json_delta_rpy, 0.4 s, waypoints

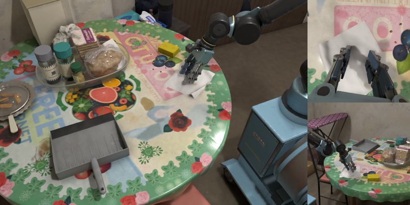R 511 483 33, 7 39 -92, 99 -15 1, 45. Camera -241 959 832, 62 -26 -75, -39 -92 0

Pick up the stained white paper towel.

{"arm": {"position": {"x": 0.0, "y": 0.3, "z": -3.9}}}
